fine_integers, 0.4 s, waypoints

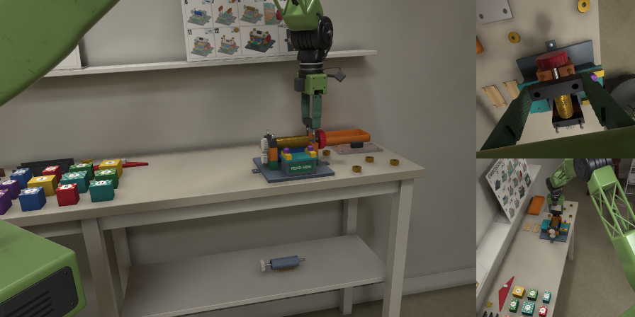R 960 -97 133, 0 0 -100, -73 -69 0, 73. Base. Camera -22 -497 382, 79 53 -32, 54 -84 -5
96040,-9679,13260,-28843,12446,39,7317,0,0,0

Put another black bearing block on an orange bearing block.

96011,-9671,13050,-28842,12428,27,6380,-9,9,-3
